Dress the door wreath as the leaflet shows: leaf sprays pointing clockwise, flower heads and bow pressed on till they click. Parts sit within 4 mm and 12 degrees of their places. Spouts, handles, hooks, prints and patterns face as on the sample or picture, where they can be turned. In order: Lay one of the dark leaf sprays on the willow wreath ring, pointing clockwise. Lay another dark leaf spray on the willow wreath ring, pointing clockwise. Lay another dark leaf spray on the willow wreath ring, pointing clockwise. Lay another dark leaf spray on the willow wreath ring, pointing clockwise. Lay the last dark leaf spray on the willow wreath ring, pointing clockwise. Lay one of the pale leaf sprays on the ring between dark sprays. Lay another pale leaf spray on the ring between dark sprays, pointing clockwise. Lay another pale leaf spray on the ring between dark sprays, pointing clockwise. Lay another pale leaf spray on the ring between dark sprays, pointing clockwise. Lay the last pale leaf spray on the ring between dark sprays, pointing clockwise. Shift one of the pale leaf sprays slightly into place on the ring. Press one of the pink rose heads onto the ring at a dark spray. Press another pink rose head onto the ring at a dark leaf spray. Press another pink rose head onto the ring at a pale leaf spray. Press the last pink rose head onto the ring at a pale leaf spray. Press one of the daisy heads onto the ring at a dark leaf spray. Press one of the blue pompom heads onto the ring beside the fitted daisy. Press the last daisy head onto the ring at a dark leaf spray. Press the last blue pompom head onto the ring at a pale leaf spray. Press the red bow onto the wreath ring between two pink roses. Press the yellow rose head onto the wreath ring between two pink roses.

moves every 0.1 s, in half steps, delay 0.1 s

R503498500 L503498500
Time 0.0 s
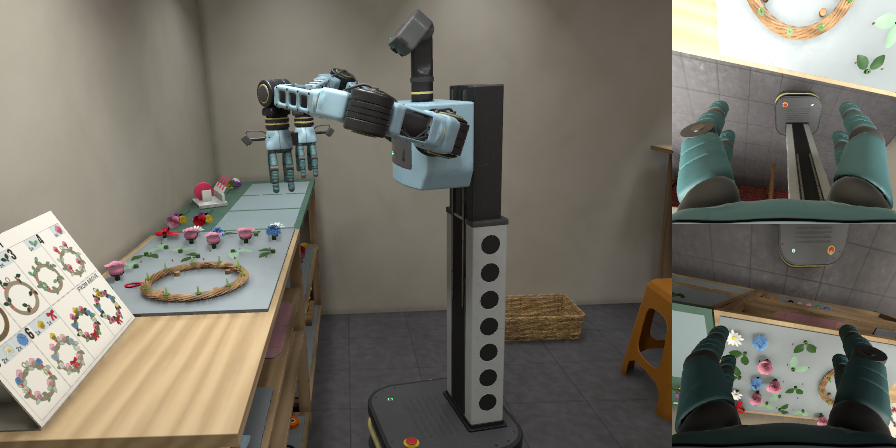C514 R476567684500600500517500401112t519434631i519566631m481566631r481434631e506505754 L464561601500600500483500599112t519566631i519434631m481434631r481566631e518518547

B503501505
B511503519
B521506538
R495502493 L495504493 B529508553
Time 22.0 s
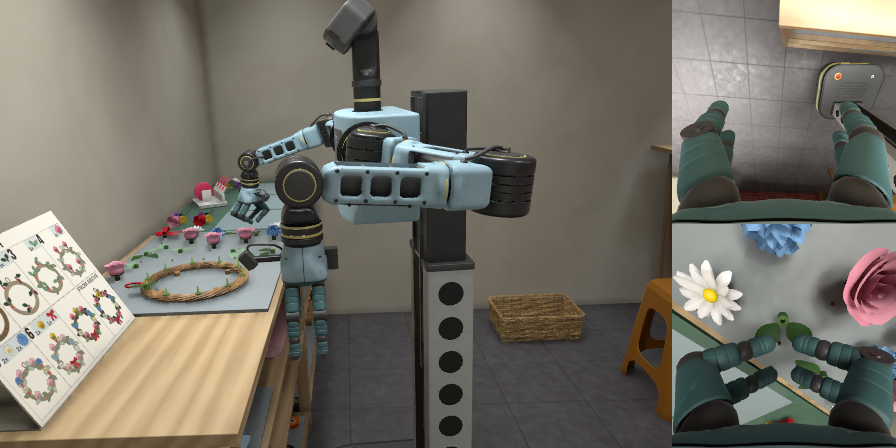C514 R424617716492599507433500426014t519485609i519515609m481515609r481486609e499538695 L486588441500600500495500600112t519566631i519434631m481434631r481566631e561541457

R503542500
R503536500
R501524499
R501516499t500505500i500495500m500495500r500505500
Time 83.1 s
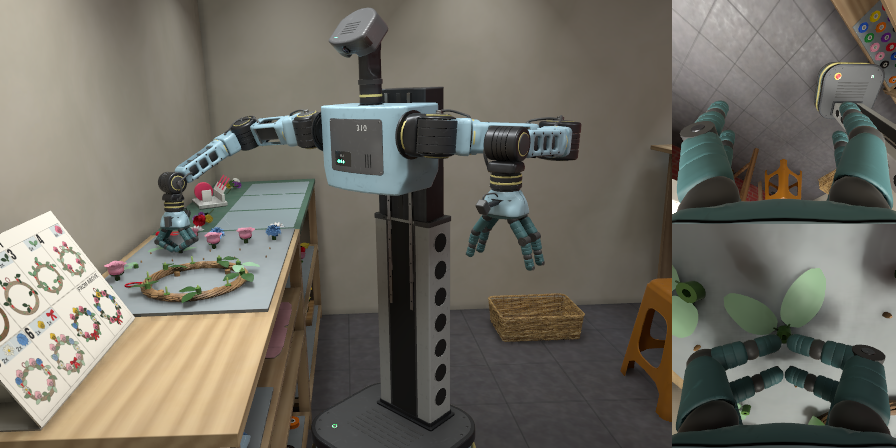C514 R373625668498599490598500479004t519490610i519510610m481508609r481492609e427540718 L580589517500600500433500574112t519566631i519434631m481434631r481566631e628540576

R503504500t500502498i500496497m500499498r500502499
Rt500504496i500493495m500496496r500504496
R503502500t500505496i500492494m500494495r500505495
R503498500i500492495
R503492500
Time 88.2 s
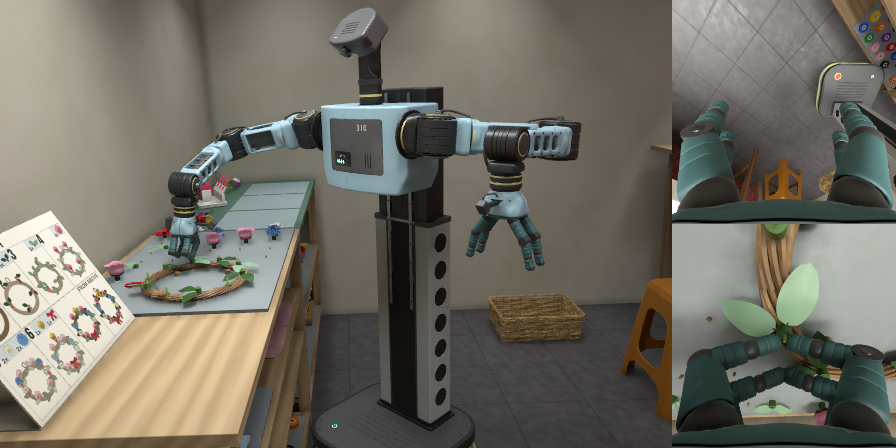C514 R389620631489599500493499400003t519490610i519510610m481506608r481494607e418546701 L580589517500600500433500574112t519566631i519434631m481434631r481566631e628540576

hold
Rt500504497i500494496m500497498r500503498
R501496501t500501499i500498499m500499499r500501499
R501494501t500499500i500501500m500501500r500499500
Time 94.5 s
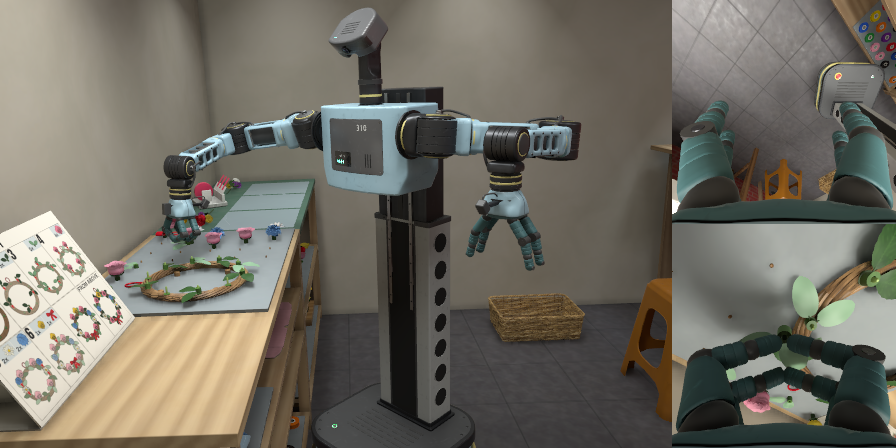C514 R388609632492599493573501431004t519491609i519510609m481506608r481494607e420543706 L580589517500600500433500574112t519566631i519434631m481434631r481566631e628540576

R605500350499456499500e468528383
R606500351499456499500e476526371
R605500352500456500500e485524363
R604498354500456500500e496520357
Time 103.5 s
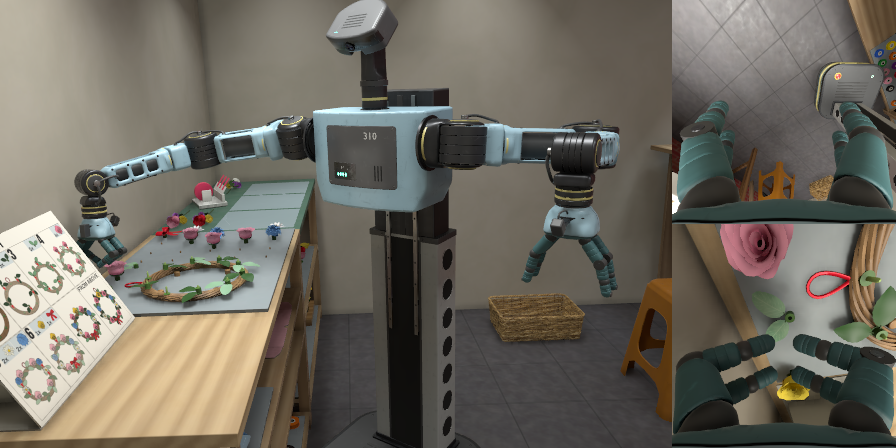C514 R346610589498600491598500478015t519485609i519516609m481515609r481486609e409543641 L599589480500600500422500562112t519566631i519434631m481434631r481566631e636541549

hold
hold
hold
hold
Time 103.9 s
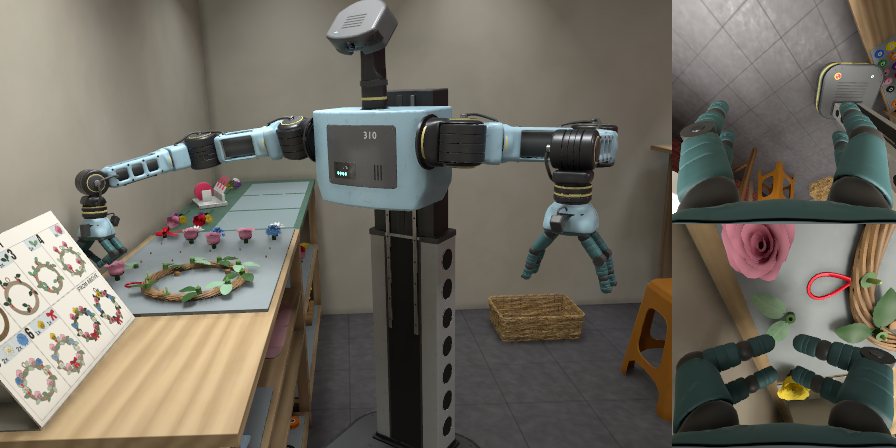C514 R345610591498599490598500478015t519485609i519516609m481515609r481486609e409543640 L598588482500600500421500562112t519566631i519434631m481434631r481566631e636541548

hold
hold
hold
hold
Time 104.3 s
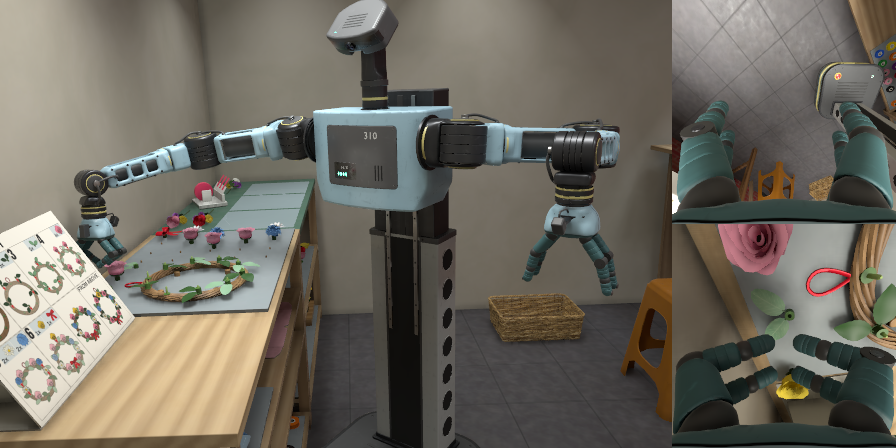C514 R346610590498599490598500478015t519485609i519516609m481515609r481486609e408543639 L598589481500600500421500562112t519566631i519434631m481434631r481566631e636541548

hold
R501506501
R501514501
R501520501
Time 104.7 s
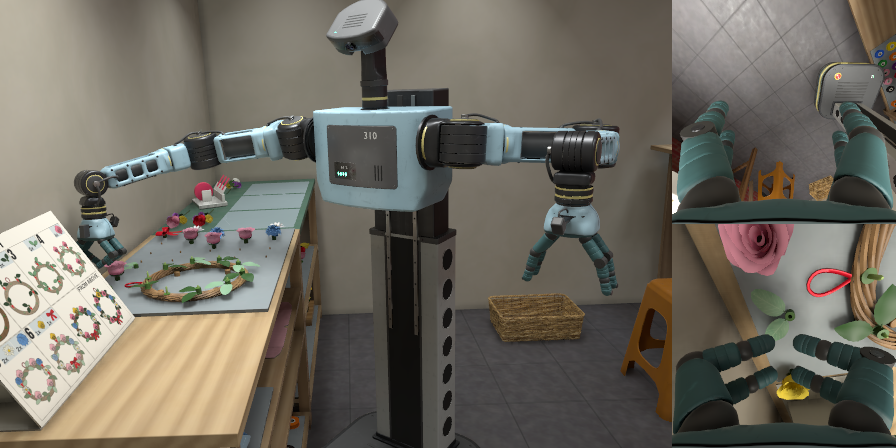C514 R346610590498599490598500478015t519485609i519516609m481515609r481486609e408543639 L598589481500600500421500562112t519566631i519434631m481434631r481566631e636541548

R501522501
R501516501
R501510501
hold
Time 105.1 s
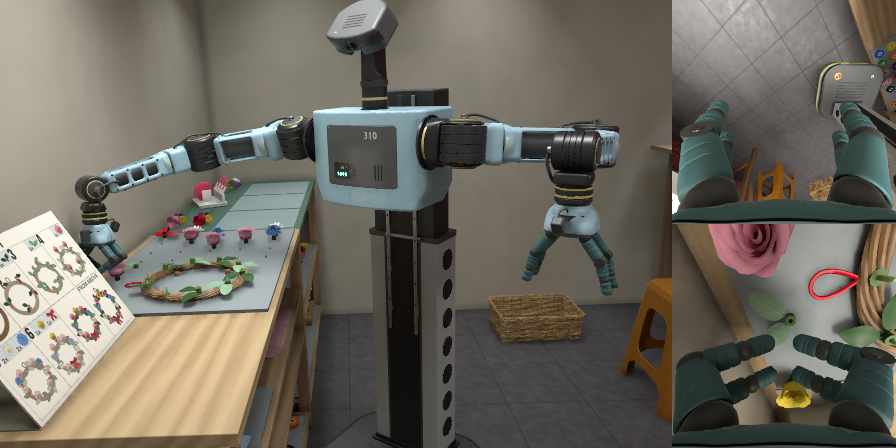C514 R346614590498599490598500478015t519485609i519516609m481515609r481486609e408545638 L598588481500600500421500562112t519566631i519434631m481434631r481566631e636541548

R501502501
hold
hold
hold
R508512497
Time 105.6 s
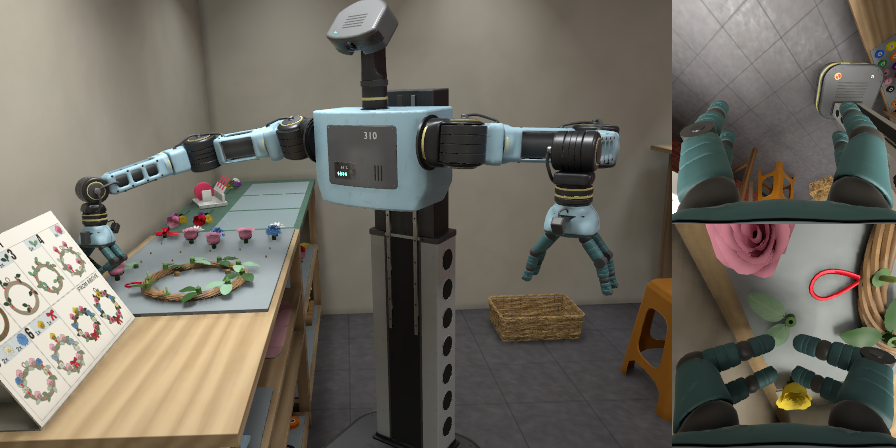C514 R346614590498599490598500478015t519485609i519516609m481515609r481486609e408545638 L598588481500600500421500562112t519566631i519434631m481434631r481566631e636541548

R512524492500500503500
R515538492
R511544494
R507542498
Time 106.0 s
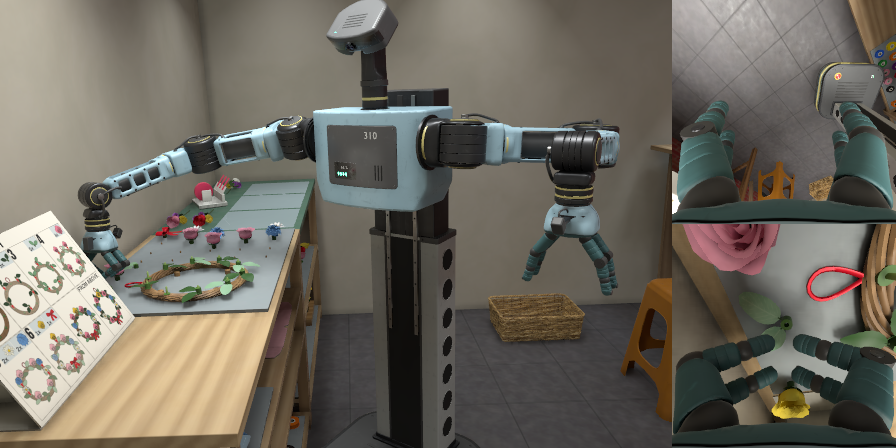C514 R347619589497599490598501478015t519485609i519516609m481515609r481486609e409546638 L598589481500600500421500562112t519566631i519434631m481434631r481566631e636541548

R503536500
R501524501
R501516501t500505499i500495499m500495500r500505500
R501510501
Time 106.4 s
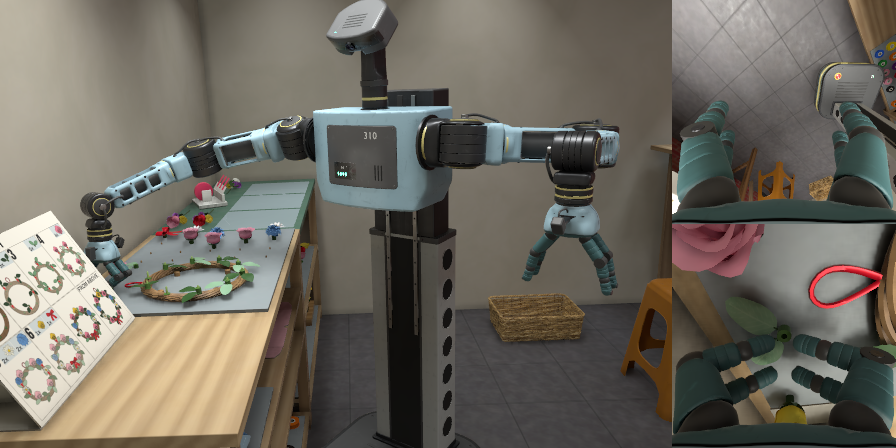C514 R347625589497599490598501478015t519485609i519516609m481515609r481486609e409548637 L598588481500600500421500562112t519566631i519434631m481434631r481566631e636541548

Rt500505500i500495500
Rt500505500i500495500m500495500r500505500
Rt500500501i500500501m500495500r500505500
Rt500499500i500501500m500495500
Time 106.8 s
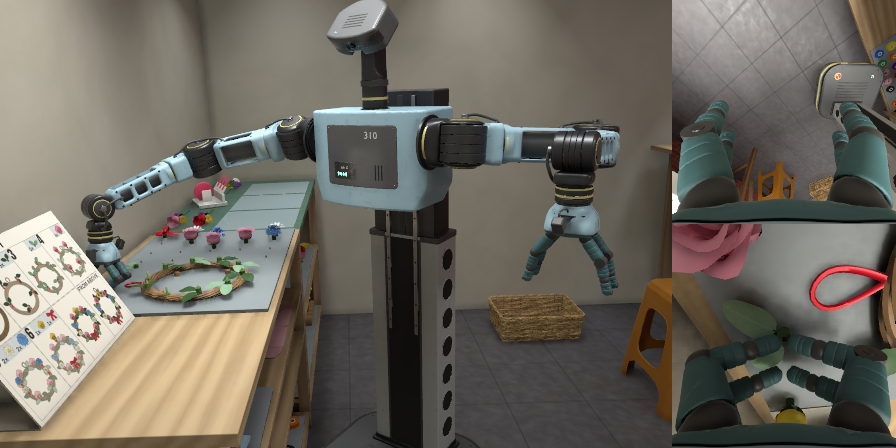C514 R347625589497599490598501478004t519490609i519511609m481509609r481491609e409548637 L598589481500600500421500562112t519566631i519434631m481434631r481566631e636541548

Rt500501500i500499500m500497500r500502500
R501502501t500503499i500497498m500498498r500502498
Rt500504498i500495497m500498497r500503497
R501500501499500499500m500497497
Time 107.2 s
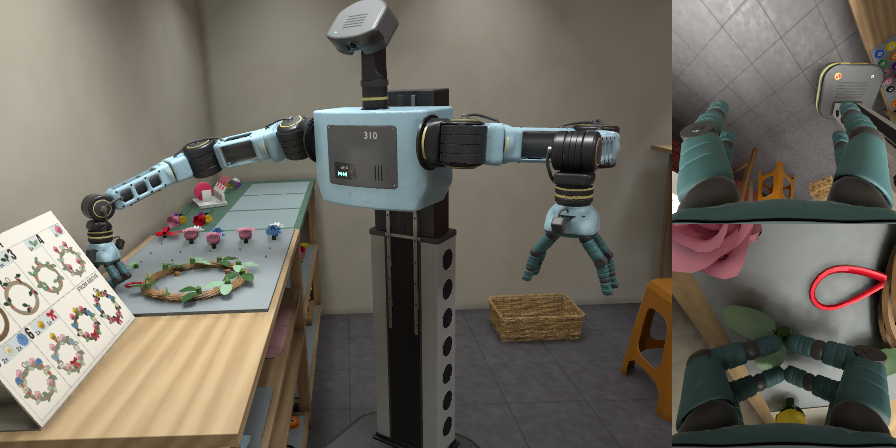C514 R348625589497599490598501478004t519491609i519511609m481507609r481494608e409548637 L598589481500600500421500562112t519566631i519434631m481434631r481566631e636541548

R501498501i500494497m500497497r500503497
R501494501t500504498m500496497r500504497
R501490501i500493496
R506474500
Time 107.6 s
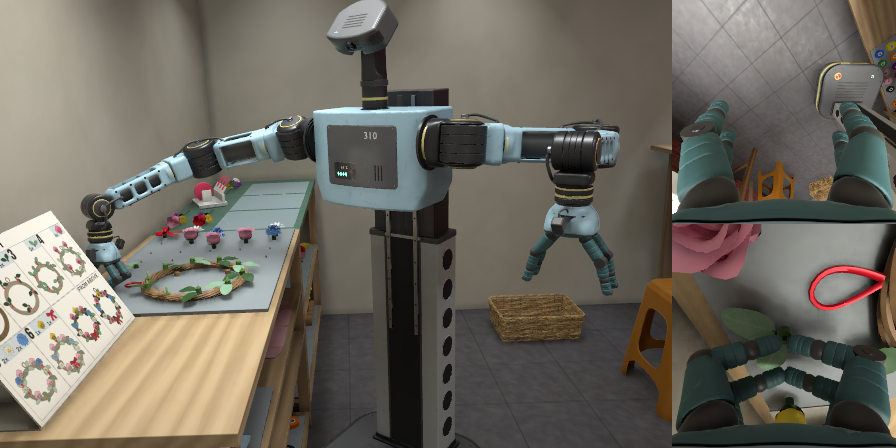C514 R348625589498599490598500478004t519491609i519511609m481506608r481494608e409548637 L598589481500600500421500562112t519566631i519434631m481434631r481566631e636541548

R514454494500502500500t500505497i500492495m500495497r500505497
R533434484500508500500
R562422470500514500500
R592426454499520499500
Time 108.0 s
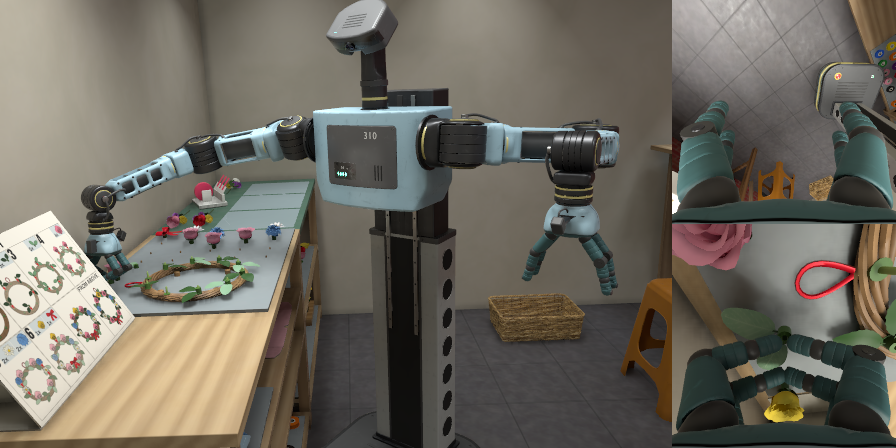C514 R350618587497599490597500476004t519491609i519511609m481506608r481494608e409546640 L598588481500600500421500562112t519566631i519434631m481434631r481566631e636541548

R620444441499524499500
R636464431499528499500
R643482427499530499500
R636492431500528497500
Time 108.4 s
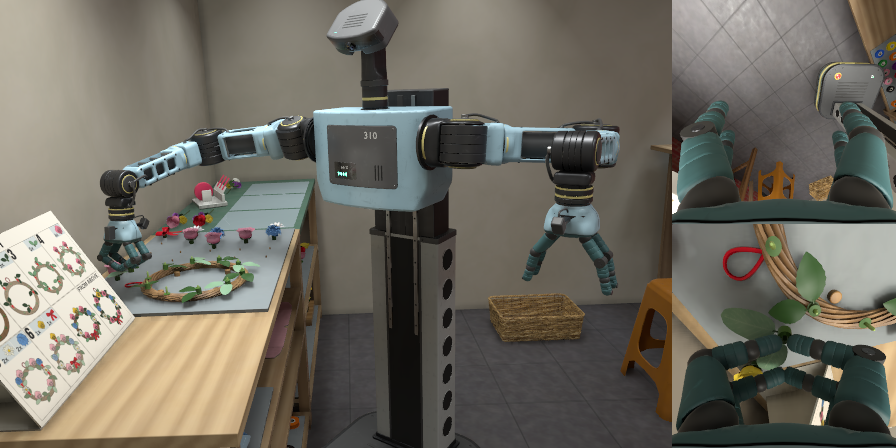C514 R372609576495599490592501461004t519491609i519511609m481506608r481494608e411542647 L598589481500600500421500562112t519566631i519434631m481434631r481566631e636541548

R621498439500524497500
R592498454500518497500
R561500471499512499500
R533500484
